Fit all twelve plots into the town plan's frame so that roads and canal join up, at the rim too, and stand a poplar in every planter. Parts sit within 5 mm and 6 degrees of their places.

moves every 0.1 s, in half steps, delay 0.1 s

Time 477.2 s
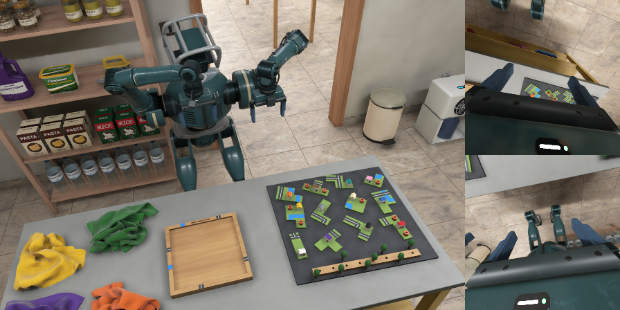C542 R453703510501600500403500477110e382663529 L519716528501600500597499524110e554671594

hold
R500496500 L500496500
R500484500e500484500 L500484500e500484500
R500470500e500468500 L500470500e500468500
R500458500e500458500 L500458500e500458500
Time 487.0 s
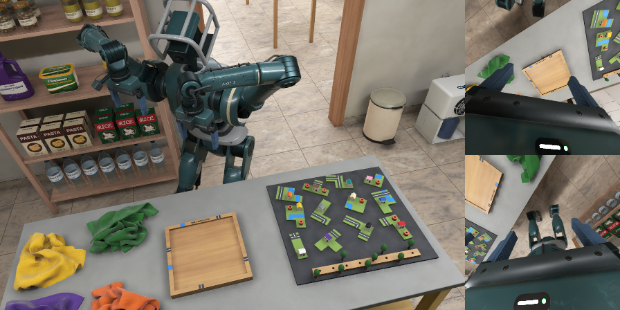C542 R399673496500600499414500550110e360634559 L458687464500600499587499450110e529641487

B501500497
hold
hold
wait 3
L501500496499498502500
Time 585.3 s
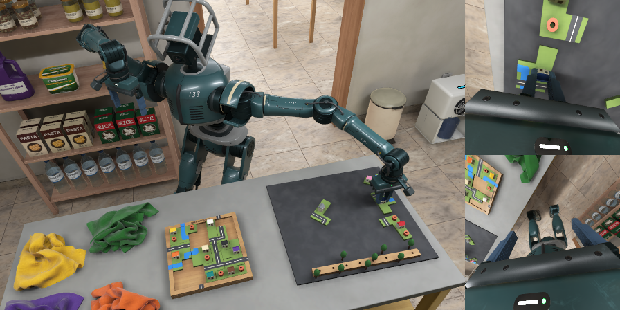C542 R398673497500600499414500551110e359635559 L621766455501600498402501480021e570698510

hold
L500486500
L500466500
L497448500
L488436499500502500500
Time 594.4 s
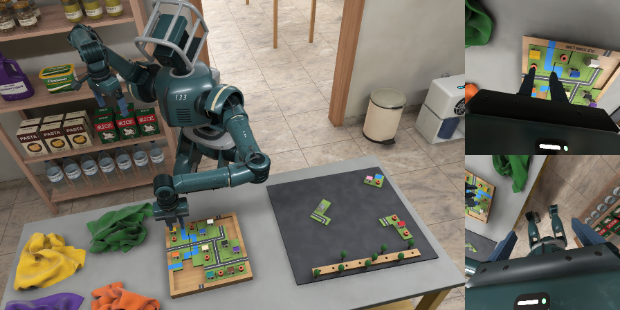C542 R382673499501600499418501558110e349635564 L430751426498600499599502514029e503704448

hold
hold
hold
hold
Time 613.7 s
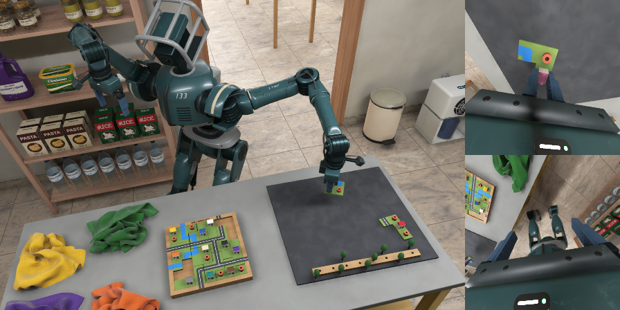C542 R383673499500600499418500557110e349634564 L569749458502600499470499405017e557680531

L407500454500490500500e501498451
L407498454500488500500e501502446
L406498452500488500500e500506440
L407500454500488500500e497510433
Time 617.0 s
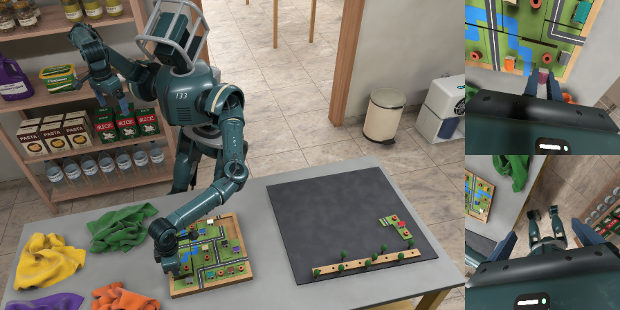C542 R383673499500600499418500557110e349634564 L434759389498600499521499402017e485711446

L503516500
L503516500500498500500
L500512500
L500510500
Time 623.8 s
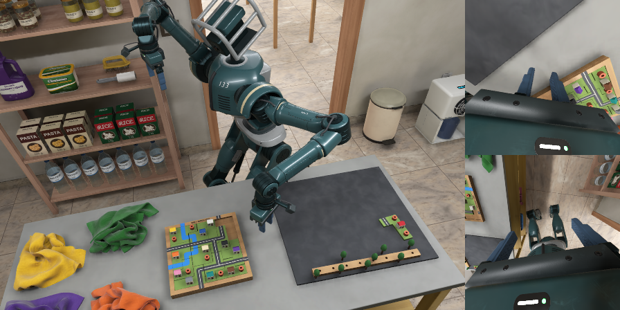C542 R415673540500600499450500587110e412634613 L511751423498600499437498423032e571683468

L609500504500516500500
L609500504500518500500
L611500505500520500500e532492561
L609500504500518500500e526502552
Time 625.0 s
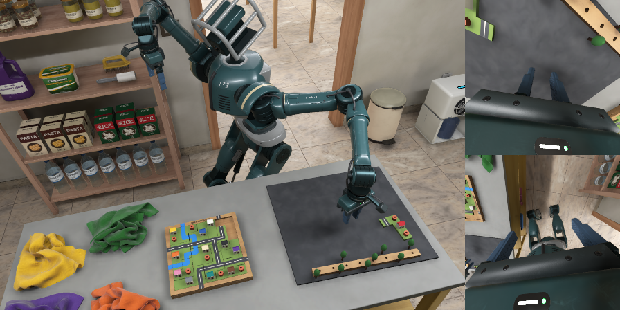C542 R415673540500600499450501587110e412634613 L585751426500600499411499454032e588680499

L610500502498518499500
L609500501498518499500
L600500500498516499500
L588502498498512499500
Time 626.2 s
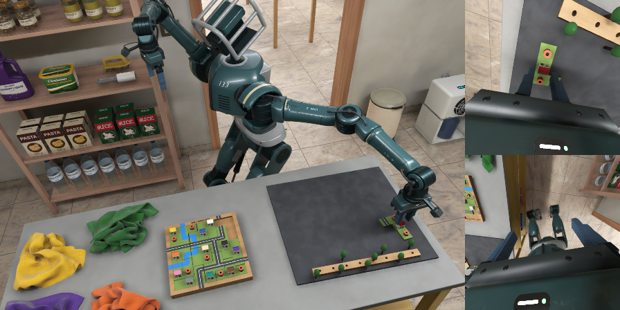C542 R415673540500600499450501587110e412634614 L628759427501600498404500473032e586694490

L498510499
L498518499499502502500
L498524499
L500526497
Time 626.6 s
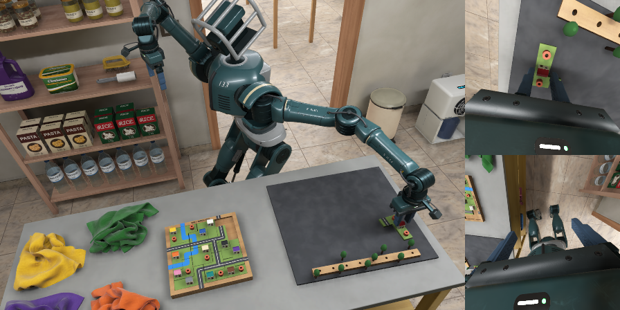C542 R415673540500600499450500587110e412634614 L628762427500600498404500473032e586695489

L500522500
L500514500
L500506500
hold
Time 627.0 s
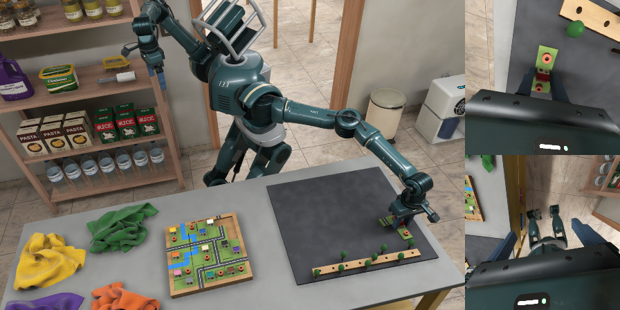C542 R415673540500600499450500587110e412634613 L628766427500600497404500473032e586698489

hold
L500500500500500500468
hold
hold
hold
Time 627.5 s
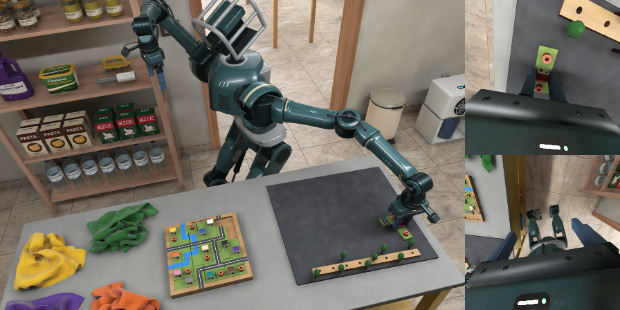C542 R415673540500600499450500587110e412634613 L628766427500600497404500473022e586698489

hold
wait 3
L500484500
L500468500
L497450500
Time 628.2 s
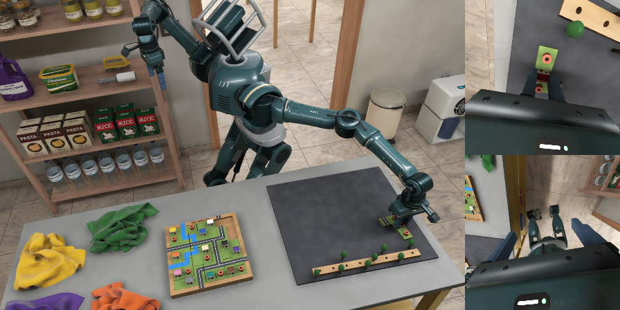C542 R415673540500600499450500587110e412634613 L628764427500600498404500473021e586696489

L489438502
L462440504e511460533
L431450506e513460547
L408472506e510464550
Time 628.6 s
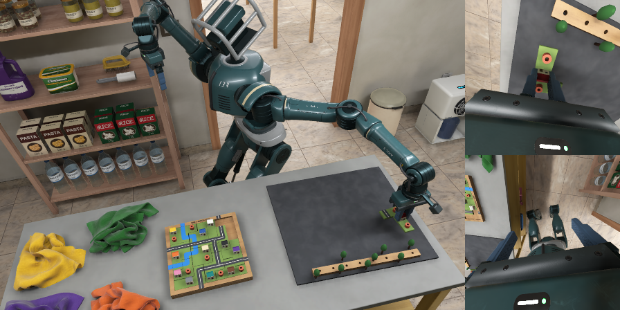C542 R415673540500600499450500587110e412634613 L624753427500600497404500473021e587689493

L395490507e507470538
L391500506502500501500e503476527
L391502506502502501500e500480517
L391502506e498482509
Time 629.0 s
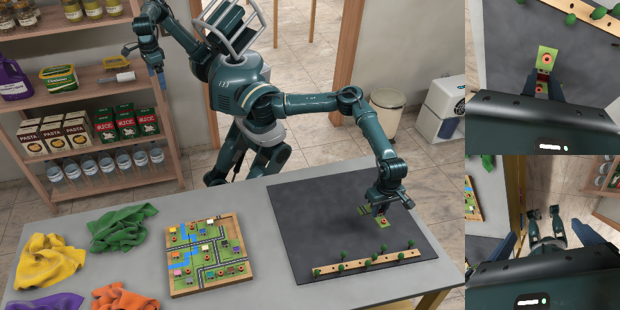C542 R415673540500600499450500587110e412634613 L602749428501600497404500474021e589682502

L392500504e496482502
L392500504e495486494
L392500504e494488488
L392500504502502501500e493490480
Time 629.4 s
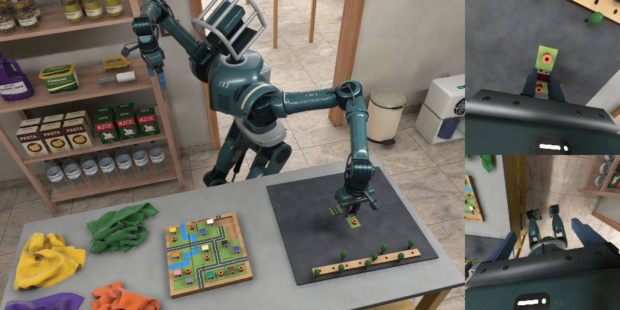C542 R415673540500600499450500587110e412634613 L575749429500600497403500475021e588678502

L394500506e492494474
L394500506500502500500
L392500504
L392500504
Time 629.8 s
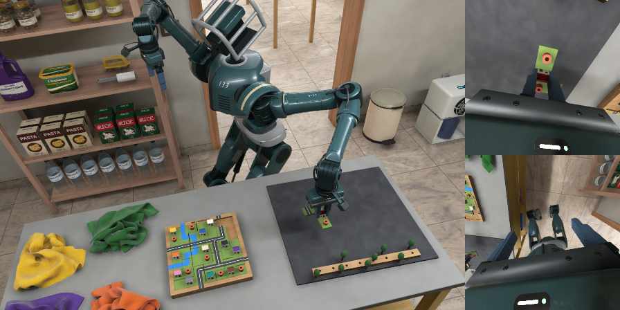C542 R415673540500600499450500587110e412634613 L555749430500600498403499476021e586676497

L395500504e481506448
L395498504499502502500e477514443
L394498501
L393500503
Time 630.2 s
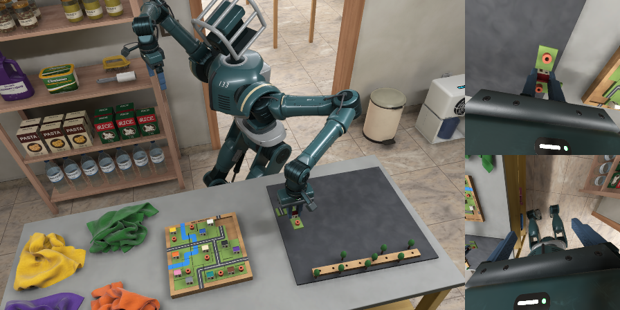C542 R415673540500600499450500587110e412634613 L531749430499600497403499477021e581677485

L395500504500502500500
L393500503
L393500503
L396500502499502502500
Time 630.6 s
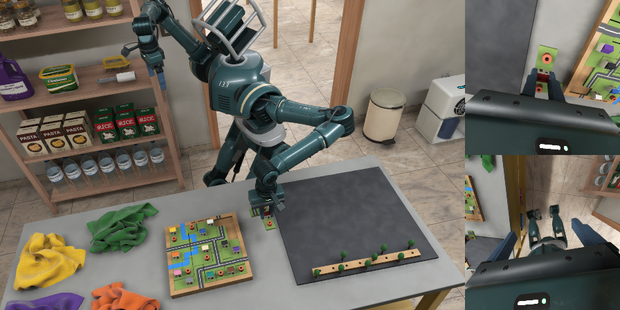C542 R415673540500600499450500587110e412634614 L507749431499600498403498478021e572681469

L400500503
L410504503
L426510502
L449524502500502500500
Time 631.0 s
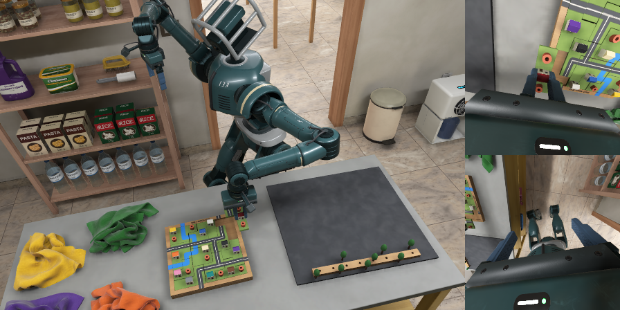C542 R415673540500600499450500587110e412634614 L485749432498600498402497478021e558692455

L472536501
L489538502
L497530500
L500516500
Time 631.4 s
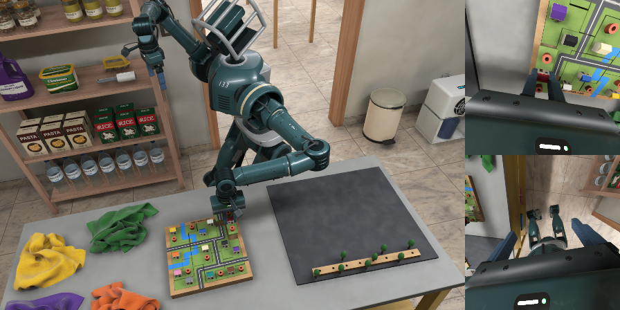C542 R415673540500600499450500587110e412634614 L477756433498600498402497479021e551697451

hold
hold
hold
L500506500
L497512500500498500500
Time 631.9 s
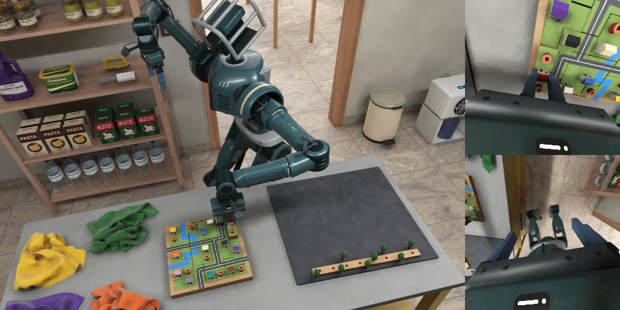C542 R415673540500600499450500587110e412634614 L477758433497600498402497479021e551697451

L497514500
L498512499
L500512500
L500510500
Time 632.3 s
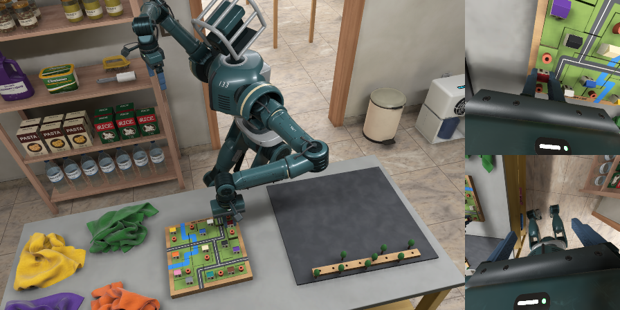C542 R415673540500600499450500587110e412634614 L477761432497600498402497478021e550698450

L500508500
L500508500
L500510500
L500508500
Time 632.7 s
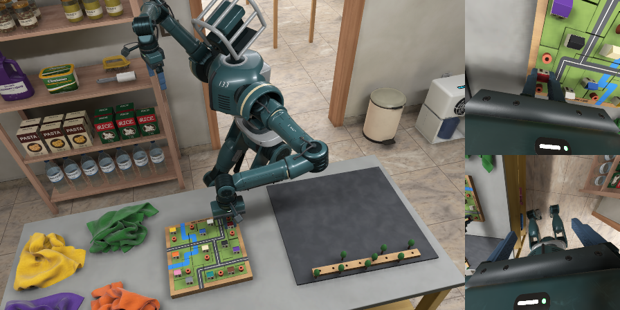C542 R415673540500600499450501587110e412634614 L477763433497600498402497478021e550698450

hold
hold
L500500500500500500510
L500500500500500500508
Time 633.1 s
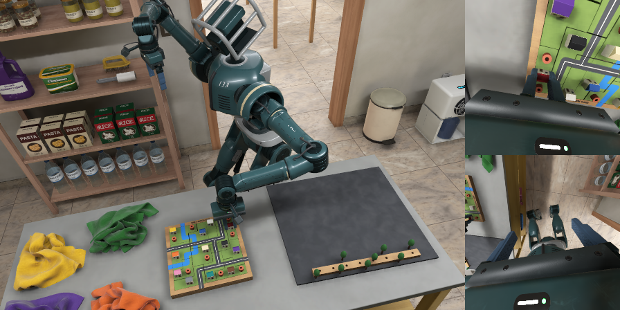C542 R415673540500600499450500587110e412634614 L477764432497600498402497478022e550698450

hold
hold
L500498500
L500484500
L501466498
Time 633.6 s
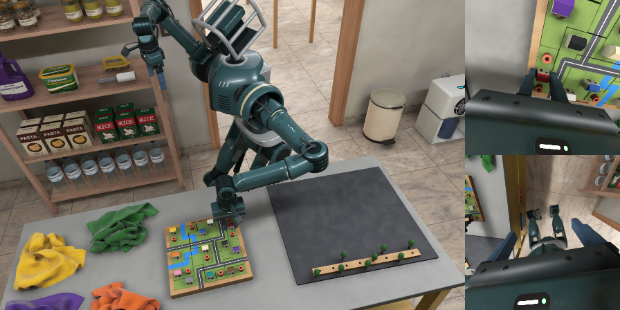C542 R415673540500600499450500587110e412634614 L477764433497600498402497478029e550698450

L513454490
L530452477
L554470461500502500500
L573490445e540470527
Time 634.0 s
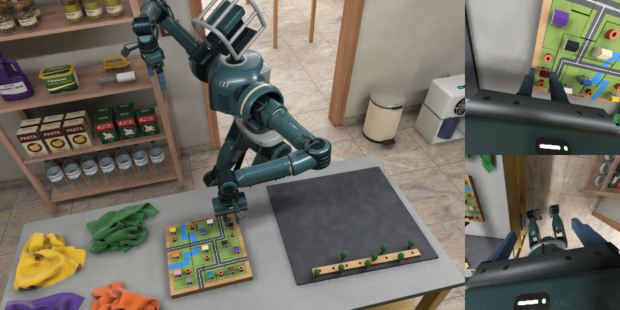C542 R415673540500600499450501587110e412634613 L481754429497600498402497478029e555693453

L585500436e539474529
L588500436e533476527
L589500434e529482524
L588502436501502498500e518488516
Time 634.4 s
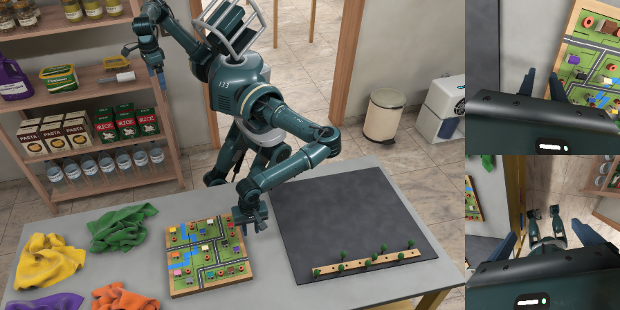C542 R415673540500600499450501587110e412634613 L498753417498600498402497479029e562689458

L587502433
L586502434
L586500434
L585500436498502499500
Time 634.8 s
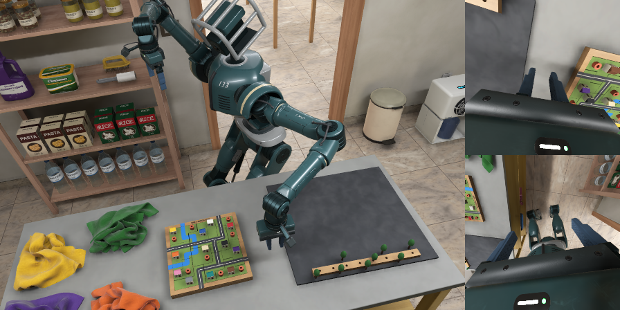C542 R415673540500600499450501587110e412634614 L517754402498600498402498480029e565687461

L580500440
L571500445
L563500452
L553500459
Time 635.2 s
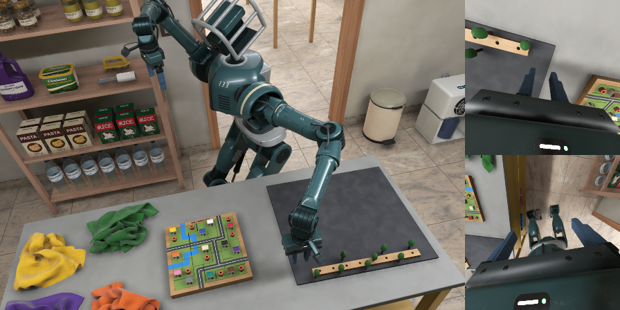C542 R415673540500600499450501587110e412634614 L537753388499600498402499481029e562688459

L542498467
L531498475
L518500486
hold
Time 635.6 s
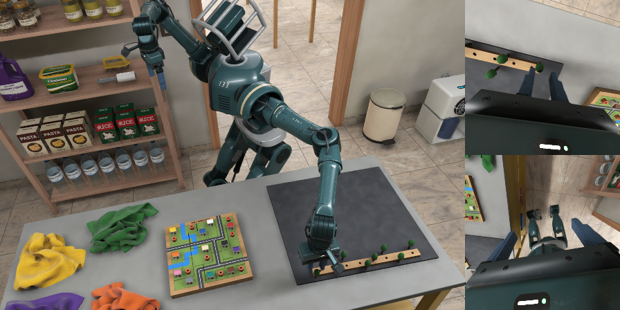C542 R415673540500600499450501587110e412634614 L545753382499600498402499481029e560690457

hold
hold
L501504506500502500500
L503508510
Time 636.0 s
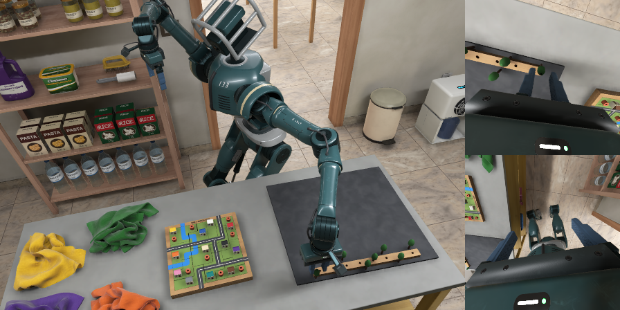C542 R415673540500600499450500587110e412634614 L546754382499600497402499481029e559691456

L502520507
L500532503
L498536499
L500532500
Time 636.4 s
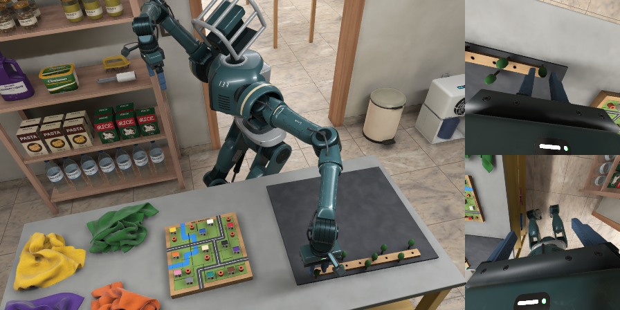C542 R415673540500600499450500587110e412634613 L546759383500600498402499482029e560690457

L500522500
L500514500
L500508500
hold
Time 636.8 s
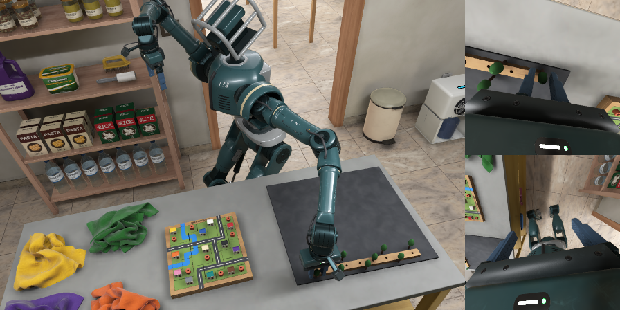C542 R415673540500600499450500587110e412634613 L546763383499600497402499482029e559691456

hold
L500498500500500500471
hold
L500500500
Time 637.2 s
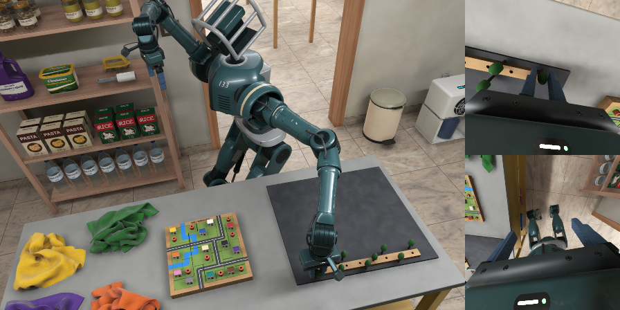C542 R415673540500600499450500587110e412634613 L546763383499600497402499482019e559691456

hold
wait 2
L500486500
L500468500
L496450502e511498508
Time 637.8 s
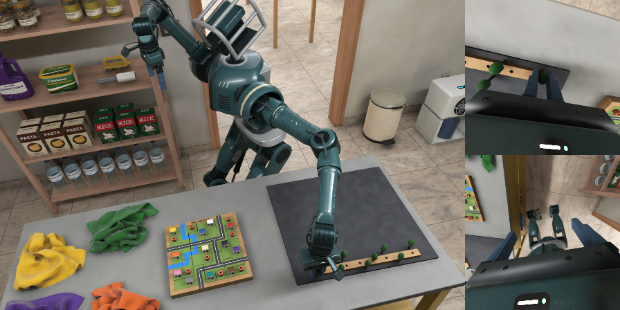C542 R415673540500600499450500587110e412634613 L546761383499600498402499482017e560691456

L486440505
L462440511
L434448521500502500500
L414470528
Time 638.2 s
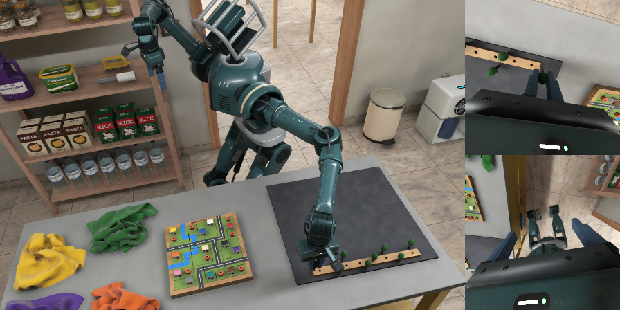C542 R415673540500600499450500587110e412634613 L542750384499600497402499482017e561690458

L403488533
L399498535
L399500535
L399500535
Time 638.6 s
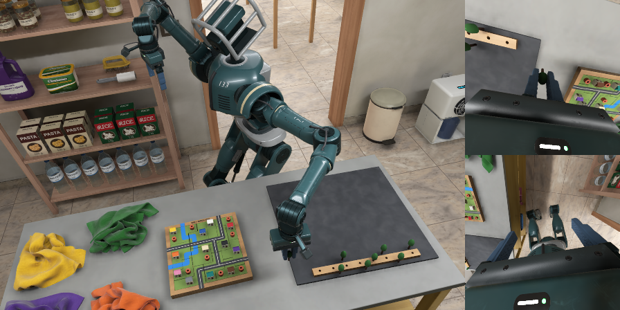C542 R415673540500600499450500587110e412634613 L522746391499600497402499483017e560690457

L399500535500502500500
L399500535
L399500535
L401500533
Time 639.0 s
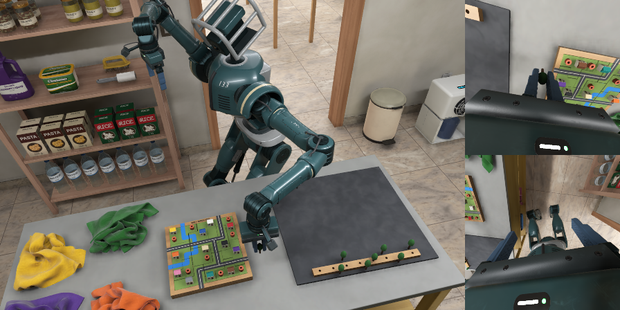C542 R415673540500600499450500587110e412634613 L496746399499600498401498483017e551696451

L398500534
L398500534502502501500
L398498534
L401500533
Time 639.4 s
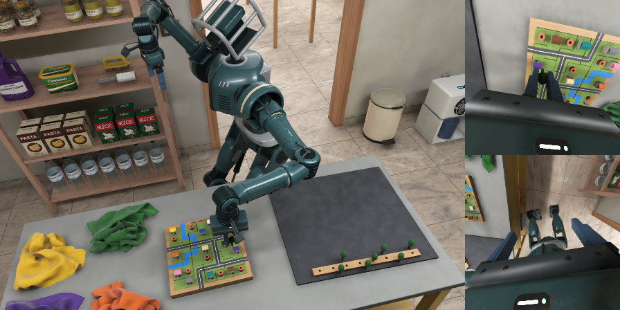C542 R415673540500600499450500587110e412634613 L474746407498600499401498484017e536704445

L401500533
L398498534e414516488
L401500533500502500500
L403500533499502502500
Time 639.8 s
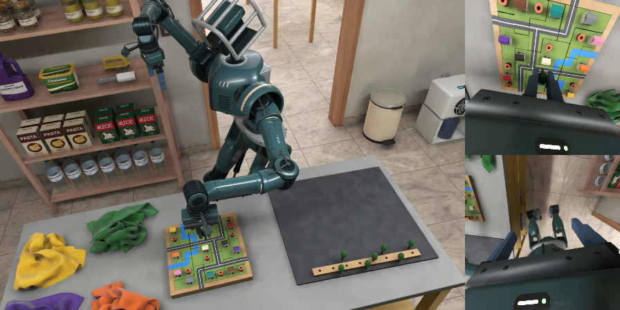C542 R415673540500600499450500587110e412634613 L454746414498600500401498484017e522708443

L409500532
L417498528
L430502523
L451512516
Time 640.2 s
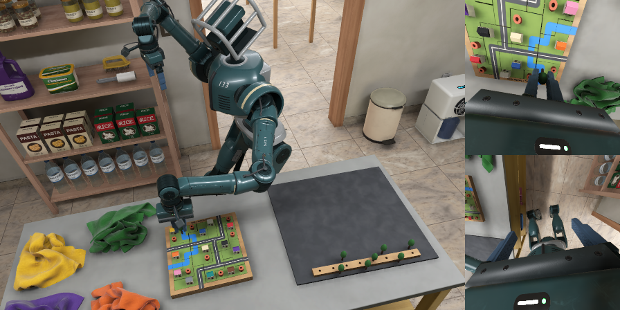C542 R415673540500600499450500587110e412634613 L432746421498600500401498484017e501710444

L473522510
L488528503
L497528500
hold
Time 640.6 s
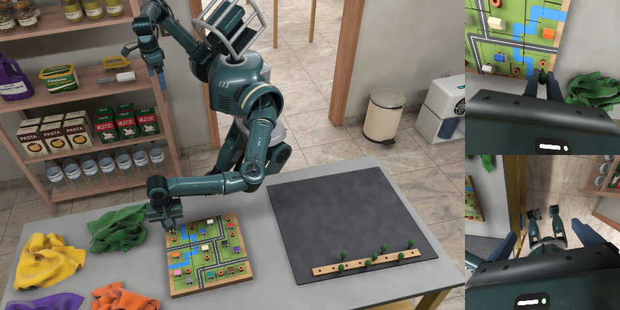C542 R415673540500600499450500587110e412634613 L427750423498600500401498484017e498712445

L502504501
hold
L500500500
L500502500
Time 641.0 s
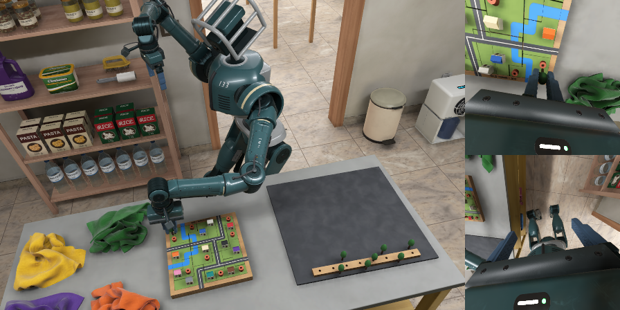C542 R415673540500600499450500587110e412634613 L427752423497600500401497484017e498712445

L500510497
L500518497
L500518500
L500514500
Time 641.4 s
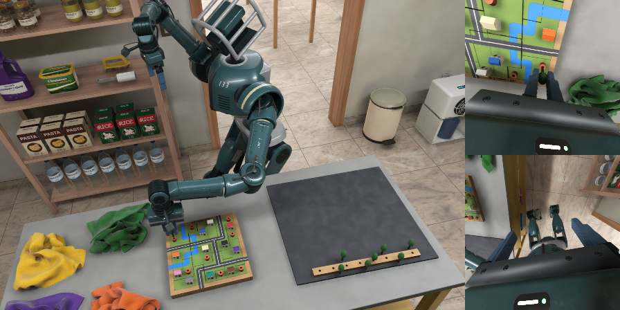C542 R415673540500600499450500587110e412634613 L427755423498600500401498484017e498713445

L500512500
L500512500
L500512500
L500512500
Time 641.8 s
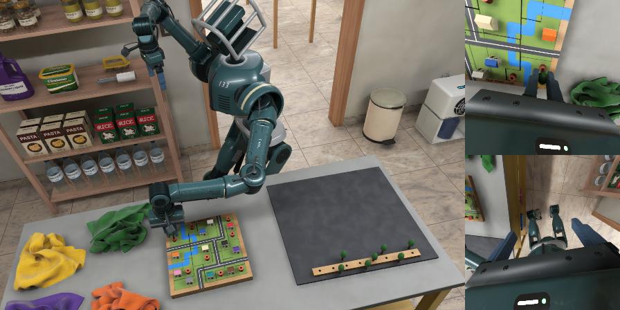C542 R415673540500600499450500587110e412634613 L427757423498600500401498484017e499714445

L500512500
L500512500
hold
hold
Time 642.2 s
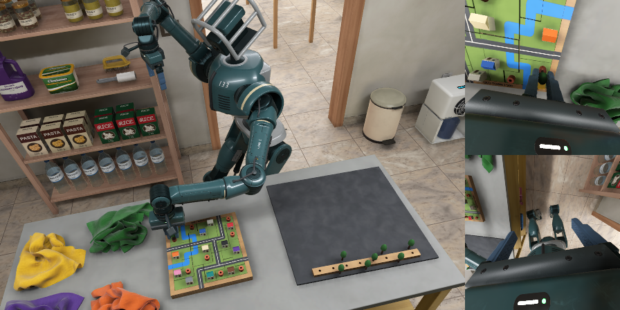C542 R415673540500600499450501587110e412634613 L427760423497600500401497484017e499715445

L500504500500500500510
hold
hold
hold
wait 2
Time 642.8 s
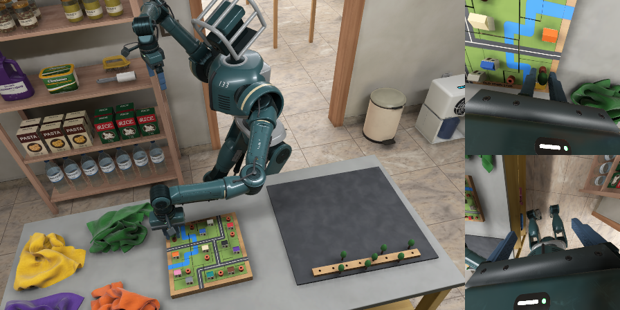C542 R415673540500600499450500587110e412634613 L427760423498600500401498484027e499715445

L500494500
L500482500
L501466498500500500503
L512452497
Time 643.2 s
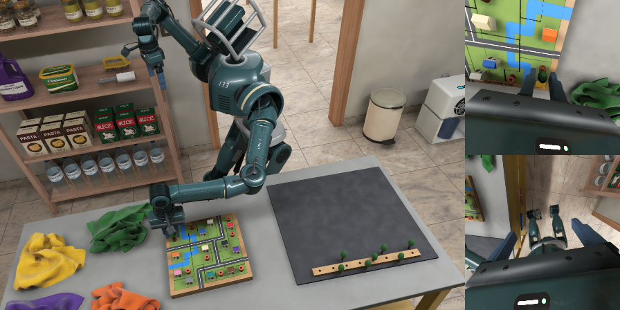C542 R415673540500600499450500587110e412634613 L427758423497600500401497484030e499715445

L528446493
L559466484
L588490476
L603500472
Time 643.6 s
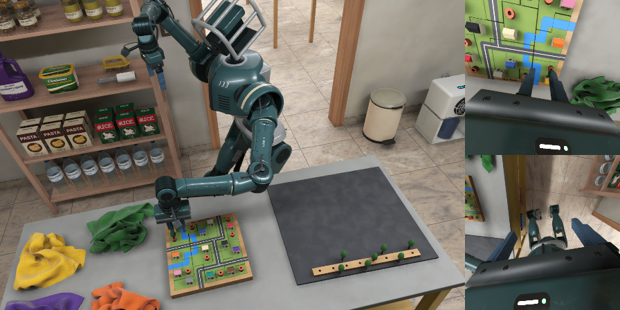C542 R415673540500600499450501587110e412634613 L439749419497600499401497484030e510711443

L607502473501500498500
L609502471
L606500472
L606502472
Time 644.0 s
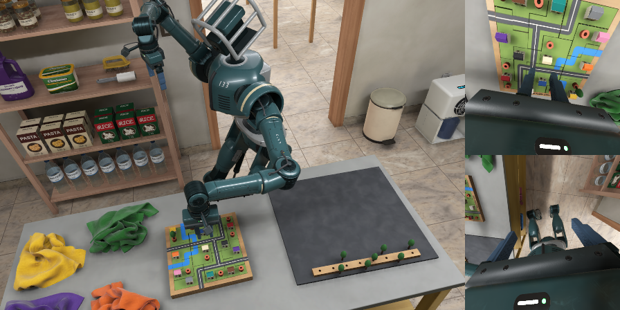C542 R415673540500600499450501587110e412634613 L460749414498600499401498484030e526708443

L607502473
L607500473501498498500
L609500471
L606502472
